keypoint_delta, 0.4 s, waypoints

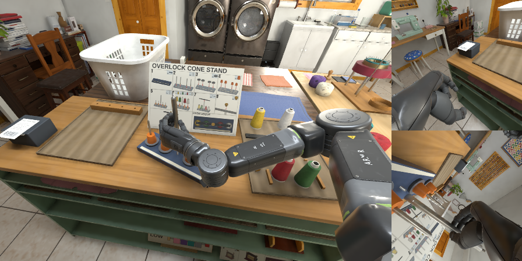R -54 350 436, -2 0 100, -100 8 -2, 10, tips 15 34 124, 22 59 126, 4 59 124, -13 58 121, -28 56 110. L -523 405 170, 29 88 37, 79 0 -62, 26, tips 15 -19 124, 15 -75 126, 7 -43 74, -10 -41 66, -21 -39 60. Base. Head -22 36. Camera 1337, 2 66 75, 100 -3 0

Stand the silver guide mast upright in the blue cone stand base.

R497505500491503499511500499t499520492i499487495m500493497r500498499l500500500 L500500500503500497496500503t500500500i500500500m500500499r500500500l500500500 B500500500
